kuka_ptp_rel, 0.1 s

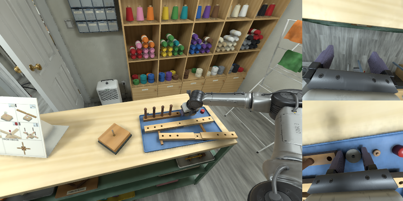R joints 38 92 -60 104 70 -57 -124, 405 -605 885, 25 -18 -95, -58 -81 0, 47. L joints 109 49 -102 92 -78 76 2, 596 270 1106, 21 -19 -96, -64 -77 1, 94. Torso joints 394. Base. Camera 217 -61 1470, 50 -54 -67, -73 -68 0

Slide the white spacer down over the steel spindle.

R: PTP_REL {A1 -0.03, A2 -0.02, A3 -0.03, A4 -0.04, A5 -0.02, A6 0.06, A7 0.00}
